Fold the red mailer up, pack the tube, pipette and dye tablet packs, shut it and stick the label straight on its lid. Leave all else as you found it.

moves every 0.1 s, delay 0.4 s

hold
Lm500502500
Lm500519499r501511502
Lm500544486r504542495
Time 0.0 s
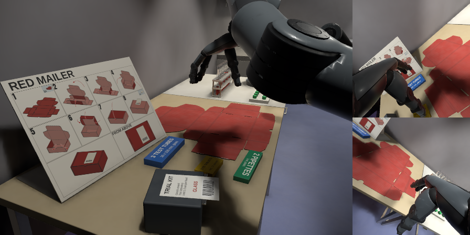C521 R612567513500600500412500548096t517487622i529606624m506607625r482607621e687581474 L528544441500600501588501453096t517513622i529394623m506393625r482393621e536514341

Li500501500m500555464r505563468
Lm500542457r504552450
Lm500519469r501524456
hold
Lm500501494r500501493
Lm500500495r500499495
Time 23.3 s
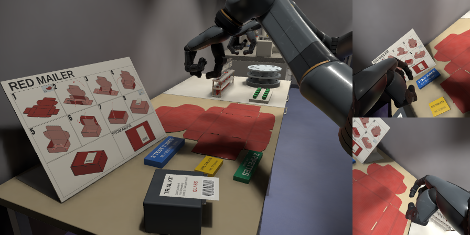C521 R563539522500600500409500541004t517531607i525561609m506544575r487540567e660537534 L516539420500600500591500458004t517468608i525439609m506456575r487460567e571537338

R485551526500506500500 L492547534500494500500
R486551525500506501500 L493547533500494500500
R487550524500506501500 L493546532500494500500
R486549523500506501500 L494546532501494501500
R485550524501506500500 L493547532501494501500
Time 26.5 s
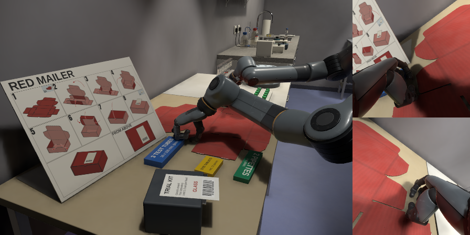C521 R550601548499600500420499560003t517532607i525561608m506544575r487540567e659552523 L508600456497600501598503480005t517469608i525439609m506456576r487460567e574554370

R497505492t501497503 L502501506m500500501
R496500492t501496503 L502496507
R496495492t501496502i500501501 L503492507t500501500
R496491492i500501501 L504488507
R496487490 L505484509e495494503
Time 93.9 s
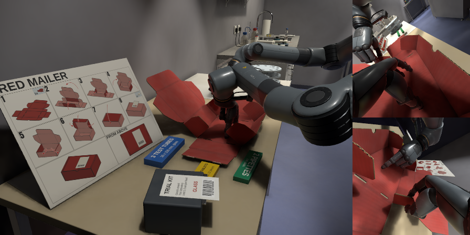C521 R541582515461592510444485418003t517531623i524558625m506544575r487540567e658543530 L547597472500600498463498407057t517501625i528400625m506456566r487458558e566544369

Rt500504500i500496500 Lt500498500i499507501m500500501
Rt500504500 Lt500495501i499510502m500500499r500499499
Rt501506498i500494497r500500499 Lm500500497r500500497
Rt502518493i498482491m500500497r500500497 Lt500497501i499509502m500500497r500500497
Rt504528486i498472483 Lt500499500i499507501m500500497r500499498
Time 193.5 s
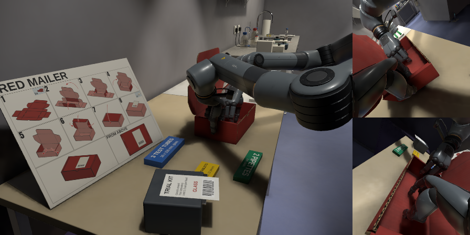C521 R552596490500600499442500418025t517518623i526574625m506544575r487540567e650543527 L532591460500600501451501413003t516466623i524447623m506446621r486456556e562536364

hold
hold
Rt500499501 L497513498503498493500t503476491i499507497m500505497r500501499
L497507497507498491500t501493498i500502499m500501499r500501500
L497502497509499491500t500501500i500499500m500499500r500500501
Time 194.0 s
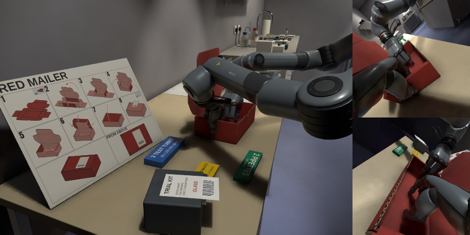C521 R552596490500600499442499419024t517518623i526574625m506544575r487540567e650543527 L533591460503599511450511414004t516467623i524447623m506447621r486456558e563538363

L496496497508499492500r500501500e503503494
Rt500499500 L497491498505498494500r500500499e500498494
L497485500t500500499i500501499m500501499r500500499
L496476498t500504499i500497499m500497499
L493468494502499499500t501501500i500498500m500498500r500501502
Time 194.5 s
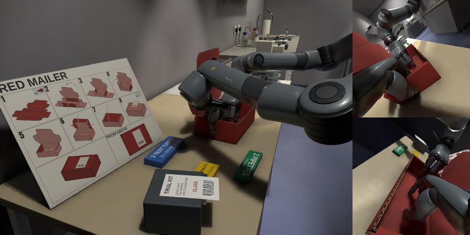C521 R552596490501600500442500418024t517518624i526574625m506544575r487540567e650543527 L533590459512597521452524416008t516469624i524445623m506444622r486456559e564540361

L485465482510493497500
L477466472519486494500t501498501i500497502m500498503r501504509
L469473463523482493500t500495500i500500501m500501502
Ri500501500 L463481463524481493500t500494500i500502501
R501513503 L454488473525481493500t500494500i500504500m500504500e517517488
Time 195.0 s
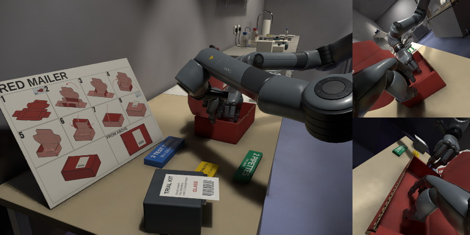C521 R552596490501600499442500418024t517518624i526574625m506544575r487540567e650543527 L530575456514595529458532415013t517471623i525442623m506441622r486456559e564537354

Rt500501500 L450494485524482493500t500495500i500505500m500504500e509517506
L462499494517487495500t500496500i500505500m500504500
L479502499509493497500t500496500i500505500m500505500
Lt500496500
Ri500502501 L496502502t500498499m500501499
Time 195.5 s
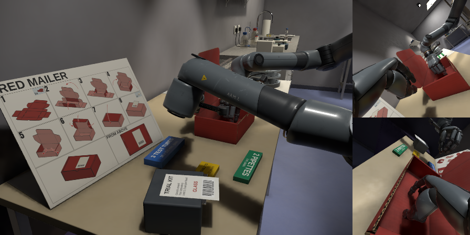C521 R552596490501600500442500418025t517518624i526574625m506544575r487540567e650543527 L510564442507571570491570429003t517464624i524444625m506444624r487460567e573544343

Lt501487495i499508497m500505497r500500498
Lt503476489i499513494m500511494r500500497
Lt504474488i499515493m500512494r500500497
Lt503483493i499510496m500507497r500500497
Rt500501500 L495502510t502492497i500505498m500502499r500500497
R500513502 L490503525t501500500i500501500m500498501r500500497
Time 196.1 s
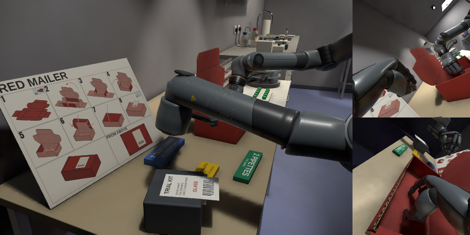C521 R552596490501600499442500418024t517518623i526574625m506544575r487540567e650543527 L505564441505565576497576435000t516458623i524449625m506449623r487460566e573547345

R501513503 L490504538t500501500m500498501r500500497
R501513503 L495505543i500501500r500499498
L501504537t500499499
R500513502 L505503526r500499500
Rt499501501 L510502511500500500500i500502499r500500501e502502497
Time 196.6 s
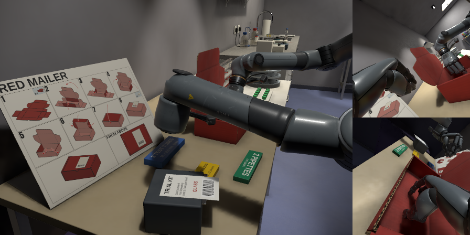C521 R552596490501600499442500418025t517518623i526574625m506544575r487540567e650543527 L503564448505565576497576435000t516458623i524448625m506450623r487460561e570546353

L515502497
Ri500501500 L519503489r500500501
L520504488
L518504491
Rt499501500 L516505495
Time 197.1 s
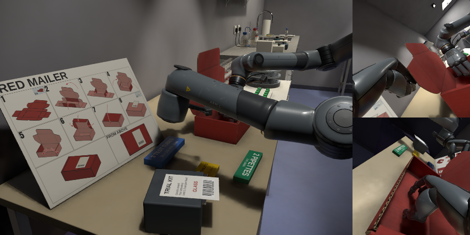C521 R552596490501600499442500418024t517519624i526575625m506544575r487540567e650543527 L506565461505565576496576435000t516459622i524448625m506449624r487459560e570547356

R501513503 L515504499
L515502503
Ri500501501 L515501507
L515499510e501499494
Rt499501499 L514499514
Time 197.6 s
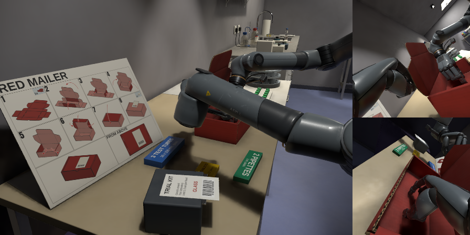C521 R552596490501600500442501418024t517518624i526574625m506544575r487540567e650543527 L517566456504565576497576435000t516459622i524448625m506449624r487459561e577551346

L513499517
L511500519
L510500520
Rt499502500 L506501519
L504502518
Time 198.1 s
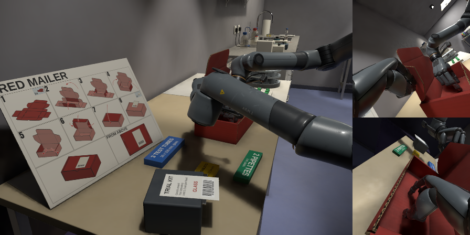C521 R552596490501600499442500418024t517518624i526574625m506544575r487540567e650543527 L525565459504565576497576435000t516460622i524449624m506449624r487459561e578551343

L501502515t501497500
L499502509
R501507503t499502500 L496502498m500499500
R501496503 L492502484
R501478504t500501500 L486502475i500502499e503497488
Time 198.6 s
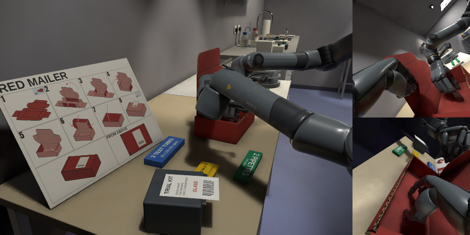C521 R552596490500600499442499419024t517518623i526574625m506544575r487540567e650543527 L530564468505565576497576435000t516460622i524448625m506450623r487459561e577552347

R500456505t501499500 L482502473e501496492
R506448512499501502500t501501500i500495499 L479502473t500499499i500501499m500499500r500500501e499496497
R513454523495504505500t501506499i499491498m500500498r500500499 L477500474t500505500i500495500m500494501r500501503
R521466536491507509500t500504500i499494499m500499500r500499500 L480498477496499500500t500506501i501494501m500494501r500501505
R526479546487510513500t500503500 L490497483490496499500t501512501i501489501m500488501r500501505
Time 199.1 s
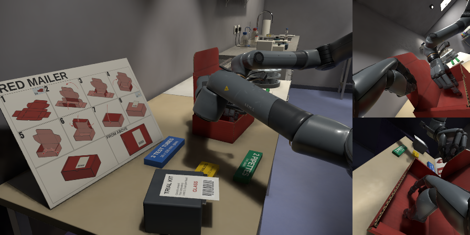C521 R552590491501600500442500419023t516520623i526575626m506544575r487540567e651539530 L525565462505565576497576435000t516459623i524448625m506449624r487459561e578551344

R529485550484512515500t500502501i500498501m500500501 L497496487482493497500t500505501i500495500m500495500r500500503
R530486551484513516500t500502501i500497501 L499496488474490494500t500508500i501492499m500492500
R528484550484513516500t500503500i500496500r500501500e551505493 L497496489471488492500t500510500i501489500m500489500
R526484550484512516500t500505500i500495500e543510488 L493499488470486491500t500515500i501484500m500484500
R520487540487510513500t500505500i500496500e528512488 L490502490471486490500t500518500i502483500m500483500
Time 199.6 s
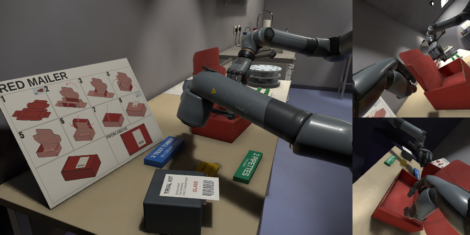C521 R561570508484598486434479428015t517524623i525568624m506543575r487540567e674536536 L516565450503572569501569428011t517467624i525439625m506439625r487460566e576544337

R511494524492506507500t500504500i500497500e514508492 L486503492472485489500t500519500i502483500m500483500
R504499509t500504499i499494499m500500499r500500499 L484505494475484489500t500518500i502484500m500484500
R500500502t500509498i499490497m500500497r500500497 L483508495479484490500m500489500
Rt500501500i500501500m500499500r500499500 L483510496483484491500
Rm500500501r500500501 L484509497486484492500
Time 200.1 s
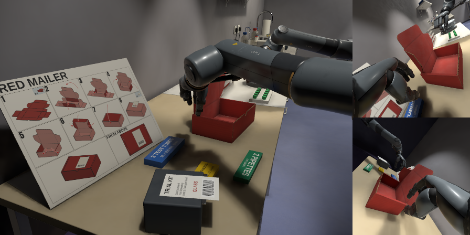C521 R573561531455584469432445452007t517529624i525562625m506544575r487540567e693540531 L513565442506597523527521406049t517485624i527420625m506420625r487460567e565520336

R501501501 L485509499490483495500
L485509499494483498500
R501500500 L484510497497482501500
L484510496499482504500
L486510496500482507500
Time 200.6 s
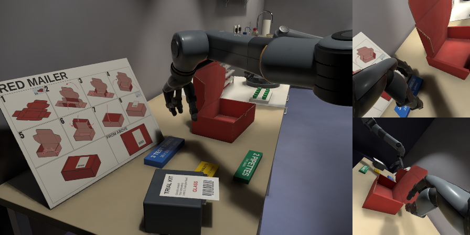C521 R574561532454583468432444453003t517533623i525560625m506544574r487540566e693539531 L504570439521598494555483418077t516500624i528407625m506407625r487460567e558517348

L487510497501482510500
L487509497501483512500
L489508498500485513500
L492507499500489511500
hold
